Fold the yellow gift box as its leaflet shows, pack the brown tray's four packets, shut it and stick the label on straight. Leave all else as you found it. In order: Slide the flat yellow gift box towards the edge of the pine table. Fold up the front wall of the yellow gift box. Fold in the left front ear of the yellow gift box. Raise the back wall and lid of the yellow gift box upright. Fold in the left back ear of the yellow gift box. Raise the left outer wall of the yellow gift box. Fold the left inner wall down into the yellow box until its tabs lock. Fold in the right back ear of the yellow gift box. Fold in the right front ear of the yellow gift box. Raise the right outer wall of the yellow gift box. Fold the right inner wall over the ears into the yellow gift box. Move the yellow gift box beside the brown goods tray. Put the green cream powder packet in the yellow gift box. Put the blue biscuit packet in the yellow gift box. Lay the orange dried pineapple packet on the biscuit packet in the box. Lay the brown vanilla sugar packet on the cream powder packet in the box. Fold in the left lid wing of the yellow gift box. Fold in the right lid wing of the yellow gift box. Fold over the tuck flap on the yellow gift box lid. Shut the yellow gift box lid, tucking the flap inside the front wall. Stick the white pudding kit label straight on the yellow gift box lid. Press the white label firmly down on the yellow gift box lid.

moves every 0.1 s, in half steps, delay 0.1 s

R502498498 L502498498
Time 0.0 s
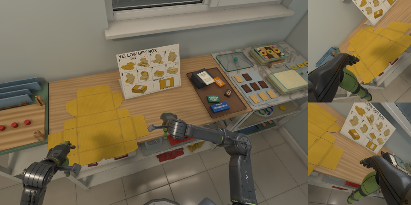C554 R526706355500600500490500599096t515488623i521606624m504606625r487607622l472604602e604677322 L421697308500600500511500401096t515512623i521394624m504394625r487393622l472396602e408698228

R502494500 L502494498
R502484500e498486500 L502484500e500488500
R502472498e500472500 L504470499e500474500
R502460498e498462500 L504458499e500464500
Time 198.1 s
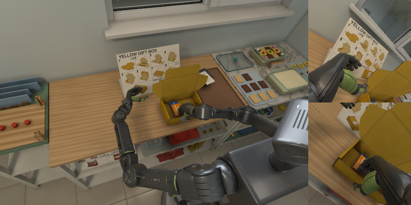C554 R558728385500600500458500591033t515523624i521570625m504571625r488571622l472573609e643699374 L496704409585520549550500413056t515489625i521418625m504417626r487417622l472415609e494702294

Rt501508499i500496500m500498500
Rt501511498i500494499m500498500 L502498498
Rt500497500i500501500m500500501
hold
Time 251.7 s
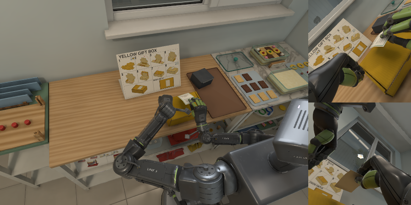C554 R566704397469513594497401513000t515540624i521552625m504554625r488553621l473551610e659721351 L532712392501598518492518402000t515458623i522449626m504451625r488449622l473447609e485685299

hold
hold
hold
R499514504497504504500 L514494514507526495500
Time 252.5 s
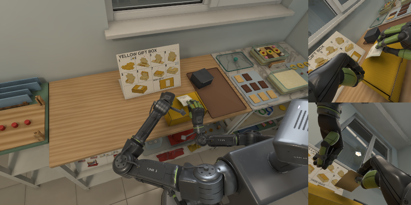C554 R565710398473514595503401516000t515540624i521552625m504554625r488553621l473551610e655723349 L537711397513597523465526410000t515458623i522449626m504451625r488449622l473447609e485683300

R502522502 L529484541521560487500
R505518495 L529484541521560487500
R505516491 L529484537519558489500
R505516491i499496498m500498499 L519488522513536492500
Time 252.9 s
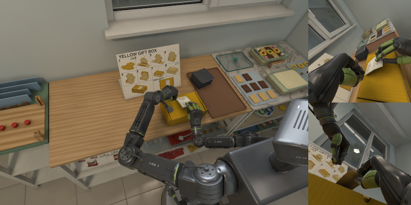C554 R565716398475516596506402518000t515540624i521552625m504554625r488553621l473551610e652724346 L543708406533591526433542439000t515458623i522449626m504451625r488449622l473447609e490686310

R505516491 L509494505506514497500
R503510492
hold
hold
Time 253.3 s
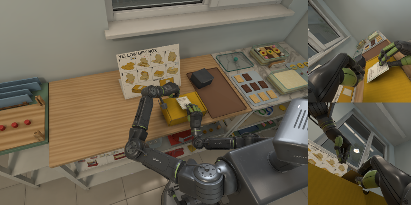C554 R566718397475516596507402518000t514541624i521552625m504554625r488553621l473551610e652724345 L546706409540588525425547454000t515458623i522449626m504451625r488449622l473447609e494687316

hold
hold
hold
R502502500494496497500
R502500498487494494500
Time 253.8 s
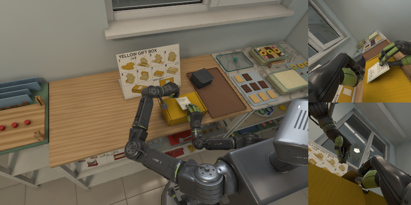C554 R565718397475516595506402519000t514541624i521552625m504554625r488553621l473551610e653724345 L546707409540588525425547453000t515458623i522449626m504451625r488449622l473447609e494687316

R504496497485492494500
R506492497487492494500
R506494497491496495500
hold
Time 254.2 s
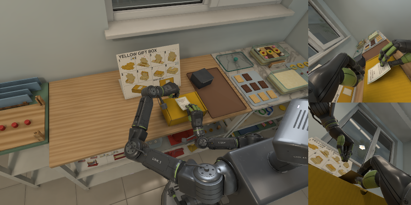C554 R565719397470528591500404529000t514541624i521552625m504554624r488553621l473551610e657724345 L546707409540588525425547453000t515458623i522449626m504451625r488449622l473447609e494687316

hold
hold
L522512495498476502500
L539526491498456502500
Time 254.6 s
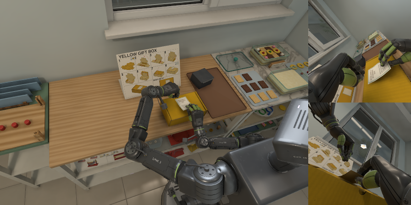C554 R566719396470530591499405531000t514541624i521552625m504554624r488553621l473551610e658724345 L545707409540588525425547453000t515458623i522449626m504451625r488449622l473447609e494687316

L543526486500454500500
L539522487502458500500
L539522489502468498500
L537530487502484498500
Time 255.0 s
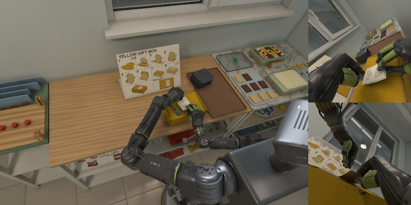C554 R566719396470530591499405531000t514541624i521552625m504554624r488553621l473551610e658724345 L553712408529589536443546432000t515458623i522449626m504451625r488449622l473447609e491689309

L529532488
L517524492
R500498498498500500500 L509516495
R500502500494500499500 L505514495
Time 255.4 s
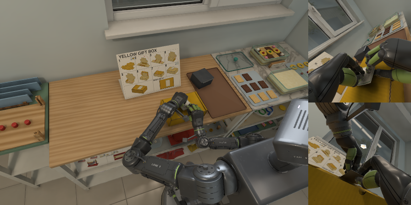C554 R566719397470530591499405531000t514541624i521552625m504554624r488553621l473551610e658724345 L559719406528588538449547428000t515458623i522449626m504451625r488449622l473447609e493694307

R502504502490500497500 L505516495
R502504502489500495500 L506516497t502487494i499509496m500504498
R500502502492500497500 L506514497t504474486i498517492m500508496
L504510497t505467479i498521489m501510494
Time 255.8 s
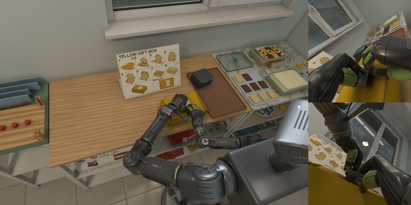C554 R566720397471536589497407537000t513539625i521550624m504555625r488553621l473551610e658725344 L559722405528588538449547428000t514456622i522449626m504450625r488449622l473447609e494695306

Lt506471483i499520490m501509495
Rt503507498i500498499 Lt507471483m500510495
R502498500500500500500 Lt506470482i500522489
Rt502504499i500499499 L502506500t507470482m502510495
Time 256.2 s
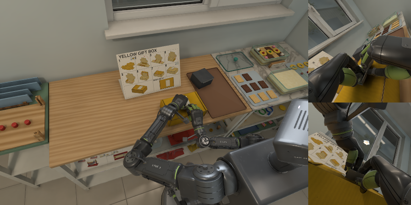C554 R565721397471538588497408539000t513539625i521551624m504554625r488553621l473551610e658725344 L560722405528588539449548429000t513452621i520449625m503450625r488449622l473447609e494695306

Rt499500500i500499500m500501500 L500510500t508470482i499523488
Rt500498500i500501500m500502500r500502500l500502500
Rt500496500i500504500m500504500r500505500l500504500 L503510496m499511494
R503498496t501492499i500509500m500507500r500509500l500511500
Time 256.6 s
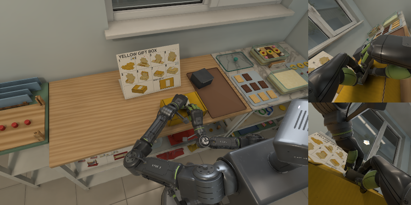C554 R565721397472538588497408539001t513537625i521552625m504555624r488553621l473551610e658725344 L559722405528588539449548429000t515451621i521449626m507449625r488449622l473447609e494695306

R505496491t502492500i500509501l501513500 L504510497i497523488
R506494485t503493500m500504501r500505500l501509499 Lt504476486i498519491m496509496
R508496481i500503501e508500499 Lt502483491i498515494m496506498
R509496477 Lt501492495i499510496m497504499
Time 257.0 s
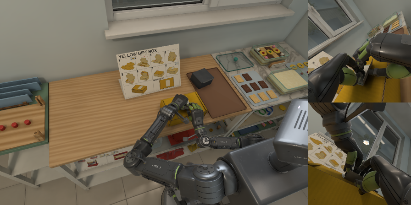C554 R566720397472538588497408539015t514531624i521561625m504562625r488562621l473564609e658725344 L560722405528588539449548429000t515451621i522448626m507449625r488449622l473447609e494696306

R511496476i500501500l499500500 Lt501501499i500507498m499503500r500504500l500504500
R514496472 Lt500507501i499500500m500499501r500500499l499500500
R516496472t499500499 Li499500500m500498502r500499499l500499500
R515494474t498501499 Li499499500r500498500
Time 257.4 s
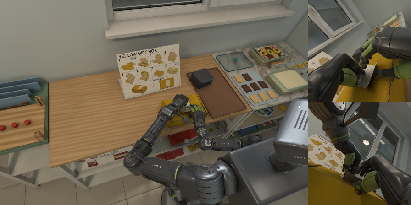C554 R568719393472538588497408539020t517528625i521562625m504563625r488563621l472565609e660725343 L560722405528588539449548429000t514455621i523450626m503452624r488451622l473449609e494695306

R510496483t497503499 Lt501490496i499507497m500501500
Lt504476488i498515492m500505497
Rt497505499 Lt506468481i497519489m501508495
Rt497506498 Lt507469482i500520489
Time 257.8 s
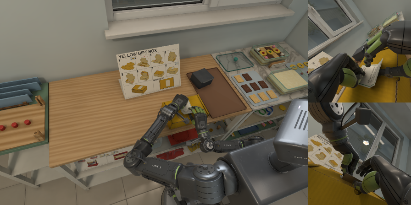C554 R569719390471538588497408539021t517527625i521562625m504563625r488563621l472565609e661726342 L560722405528588539449548429000t512454620i520451625m503451624r488449622l473447609e494695306

R504496497496500499500 L498512500
R502496502492500497500t500502500 L498516500i500519490
R500494502487500496500t501499501 L498518502m503511496
R501494496485500494500 Lt509472484i499520490m503512496
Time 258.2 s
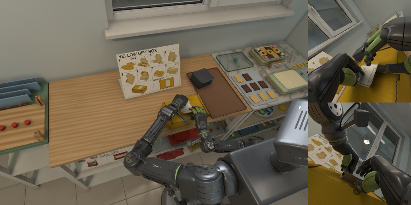C554 R569718389472541587496409542016t514532623i521562625m504563625r488563621l472565609e661726341 L560723405528588540449548429000t511450619i520452624m501449624r487449622l473447609e494696306

R503494494483500494500 Lt507475485i499518491m503510496
R505496493483500494500 Lt506482490i500513494m503508497
R505496491483500494500 Lt504490494i500509497m503506499
R505496491485500496500 L498518500t504497497i504504499m502504500
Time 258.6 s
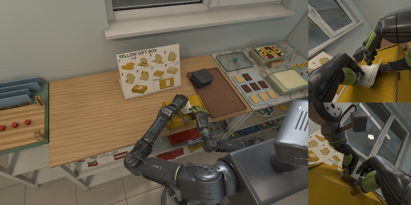C554 R570718388474552581492415552017t515531624i521562625m504563625r488563621l472565609e661726340 L560723405528587540449549429000t511450620i518452624m502449624r487449622l473447609e494696306

R505496491487500496500 Lt503505501i505498501m501502501
R505496491490500497500 Lt501507501i502497501m500501501
R503496492492500499500 Lt500506501i501496501m500500501
R501498496496500499500
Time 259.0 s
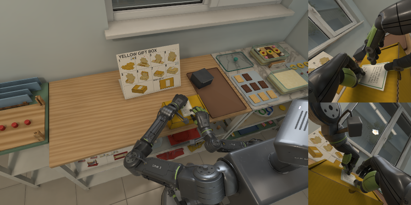C554 R571717385476561575489421560017t515531624i521562625m504563625r488563621l472565609e660727338 L559722405528587540449549429000t512453620i523452625m503449625r488449622l473447609e494696306

hold
Lt500504501
Lt501499500i501499501m500501501
Lt502493498i500502499m500503500
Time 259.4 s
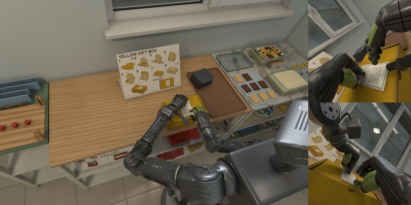C554 R571717384476563574489422562017t515531624i521562625m504563625r488563621l472565609e660727337 L559722405528587540449549429000t512455620i523453625m503449624r488449622l473447609e494696306

R503500504 Lt503491498i499503499
R503500506 Lt503491498i498504498m501504499
Lt503491497i498505498
Lt503490496i498506497m501505498
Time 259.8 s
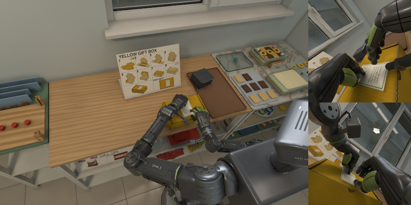C554 R571717385476562574489422562017t515531624i521562625m504563625r488563621l472565609e660727337 L559722405528587540449549429000t513452620i523453625m503449625r488449622l473447609e494696306

Lt504489496i498507497m501506498
Lt504489496
R504500503500498500500 Lt503495498i499504498m501505499
R527496519497480494500e559482537 L500516500t502504501i499499500m501502500
R551490534496458488500e618458567 L502512500t501506502i500498501m501502501
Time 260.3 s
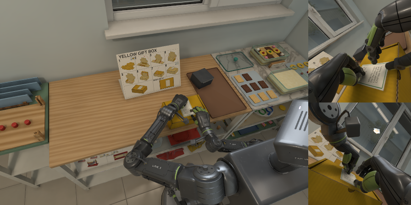C554 R571717385474563573487422562017t515531624i521562625m504563625r488563621l472565609e661727338 L559722405528587540449549429000t513451620i523453625m503448625r488449622l473447609e494696306

R558492545494452487500e635436573 L502508500
R553498552490456487500 L504504499t501505501m500501500
R544504557489466489500
R536510558487474492500 L502506498i500499500
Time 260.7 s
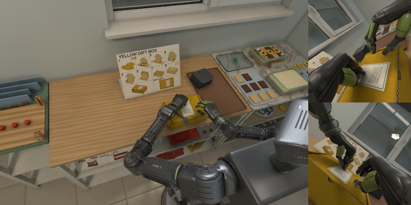C554 R583717395459570559459428557017t515531624i521562625m504563625r488563621l472565609e686715352 L560722405527588539449548429000t513454621i523451625m503449625r488449622l473447609e494695306

R523516539489484493500 Lm500500501
R510522513 Lt500504501
R502526500500500500500 Lt501498500i500501500m500502500
R500526498 L501506494t504483493i499508496m501506497
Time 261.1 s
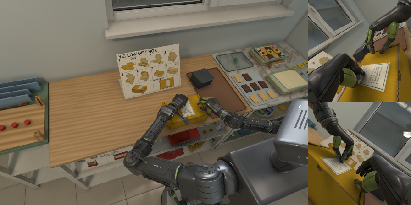C554 R586721402456574550451433556014t515534623i521562625m504563625r488563621l472565609e696705357 L560722405527588539449548429000t512455620i522453625m503449625r488449622l473447609e494695306

R500522500t500495502 L503506477498510500500t506474487i498514493m501509495
R500516500t500490503 L506506455498520500500t506475487
Rt500486504 L507504445498524500500t506477487i498513493m502511495
Rt500484505 L509502442498526500500t509476486i501514492m504513494
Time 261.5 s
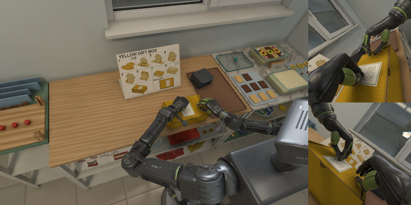C554 R587723401456574551452433556007t515541621i521562625m504563625r488563621l472565609e697706356 L561722399531588536442547434000t509450620i518454624m501446626r487449622l473447609e491693304

Rt500482505 L516502456498522498500t509475485i501515492
Rt500480505 L527500474498516498500t507481489i501511495m503512494
Rt500478504 L540500497498510500500t504488494i501506498m501510496
Rt500477504 L544500514t504496498i503502500m500508497
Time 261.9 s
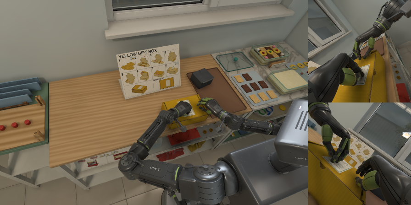C554 R587722401456574551452432556008t515540622i521562625m504563625r488563621l472565609e697706356 L566723391536588531434547442000t510450620i518455623m503445627r488449622l473447609e489691301

Rt501475504 L523500533t503504501i504497501m500505498
Rt501474504 L496500549t501507502i501495502
Rt500473504 L481500557t501506501
Rt500471504 L479502557t501504501m501502499e515496534
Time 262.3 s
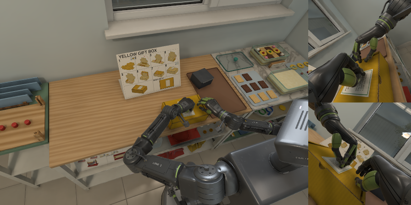C554 R586722402455573551452432555010t515538622i521562625m504563625r488563621l472565609e696706356 L569722398536588530433547443000t512453620i523453624m503448626r488449622l473447609e493693308

Rt500470504 L479502557
Rt500469504 L477502555
Rt500468503 L466504533
Rt500467503 L454504506t500503501
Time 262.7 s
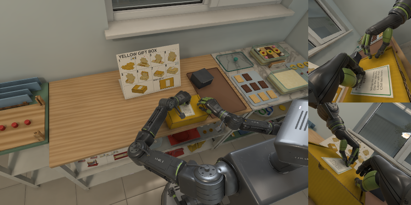C554 R586721402455573551452432555011t515537623i521562625m504563625r488563621l472565609e696706356 L565722410536588530433547443000t512454620i523451625m503448626r488449622l473447609e497692316

Rt500466503 L456504484
Rt500466503 L466504470
Rt500465502 L486504457
Rt500465502 L506504451t502497499i499502499m500505498
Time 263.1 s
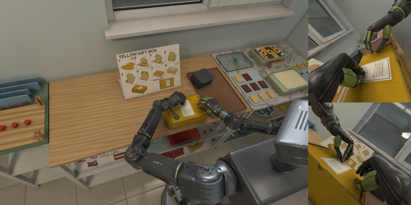C554 R586721402455573551452432555013t516535623i521562625m504563625r488563621l472565609e696706356 L557722406536588531433547443000t512455620i523451625m503447626r488449622l473447609e494692312

Rt500465502 L509504464t504483493i498511496m501509496
Rt500465502 L504502485t506470484i497517491m502512494
Lt507469482i496516491m502513493
hold
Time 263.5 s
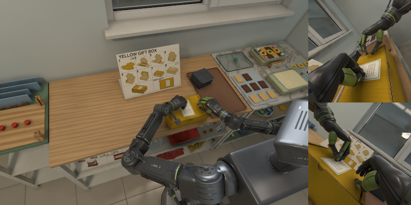C554 R586721402455573552452432555013t515534623i521562625m504563625r488563621l472565609e696706356 L559722400536588531433547443000t512451620i521456623m505447626r488449622l473447609e492692306

R502518498t500459500i500506500m500506500r500506500l500506500 L500498498t508473483i500514492
R506478499t501447496i500518500m500518500r500518500l500516501e504482518 L496458497t506486493i501503498m499506496r499491502l498492502
R514432502t502438492i500527500m500526500r500525501l500525500e512460533 L485416496t504518505i501477504m498484500r499474502l497476503e476456501
R542424511t502449490m500520500l500517499e536446526 L463418483t501544505i502460505m499468500r499464500l499467500e469454482
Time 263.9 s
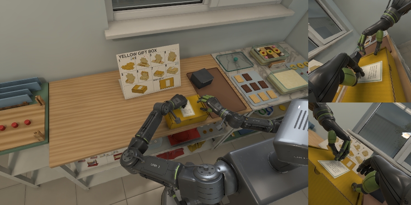C554 R587716402456574551452433556052t517508626i521575626m504575626r488576622l472577610e697705358 L558716400536588530433547442000t512449619i521454623m505444627r487443623l471442611e490690306

R567434519t501484494r500511500l501507499e562434508 L439448468t500546505i502462503m499472500r501473498l502473496e468468458
R578442524t498518505l501504499e574426494 L426464461t501532500i500476499
R578442526t496525506e575420484 L424468461i499489498m500491498r501494499l501492497
R576444526t497521504e570416479 L424470461m500494499
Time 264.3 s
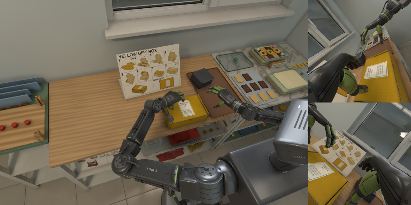C554 R601702407456574551452433556089t517487622i521591625m504590626r488591622l473591609e709691360 L544705393536588531433547442066t513495624i522413627m504414626r487411622l473413610e484682299

R574448527 L425472463t502501500i499498499
R548466516t500504500 L423470464
R517486506 L424470461
L424470461
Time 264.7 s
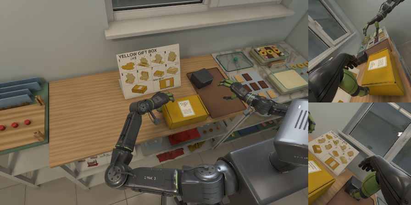C554 R614694412456574550451433556073t515503624i521591625m504590626r488591622l473593608e721675355 L527699385536588531433547443073t515497624i521409626m504409626r488409622l473411609e479677287

L427472465
L455480478500500500500
R502498498 L485492490
hold
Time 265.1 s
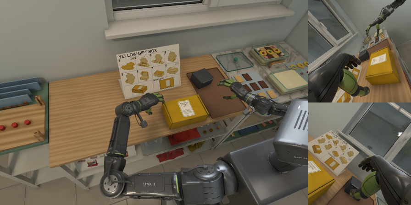C554 R613694412456574551451433556073t515503624i521591625m504590626r488591622l473593608e721674355 L515694379536588531433547443073t515497624i521409626m504409626r488409622l473411609e477672280

hold
hold
hold
R501498496
R501498494
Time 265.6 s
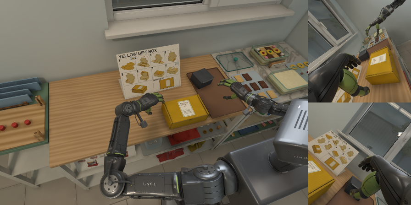C554 R613694412456574551452433556073t515503624i521591625m504590626r488591622l473593608e721674355 L515694379536588530433547442073t515497624i521409626m504409626r488409622l473411609e477672279

hold
hold
hold
hold
